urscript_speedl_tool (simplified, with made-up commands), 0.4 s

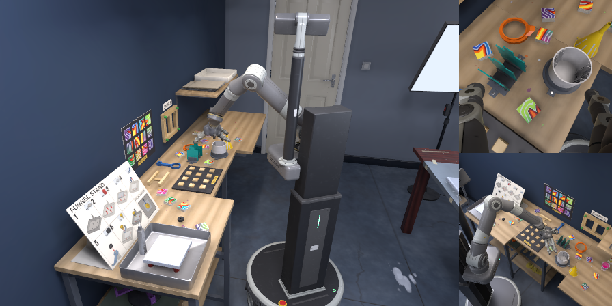R -122 789 1862, -18 80 57, 95 0 31, 152, tips 0 -93 176, 30 125 157, 0 90 178, -30 124 157. Base. Camera 951, 0 43 90, 100 -1 0

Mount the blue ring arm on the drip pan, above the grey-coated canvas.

speedl(in_tool([0.000, 0.000, 0.000, 0.00, 0.00, 0.00]), a=5)
rq_move(0)
set_thumb([0.000, 0.000, 0.000])
set_index([0.000, 0.000, 0.000])
set_middle([0.000, 0.000, 0.000])
set_ring([0.000, 0.000, 0.000])
set_base([0.201, 0.000, 0.000])
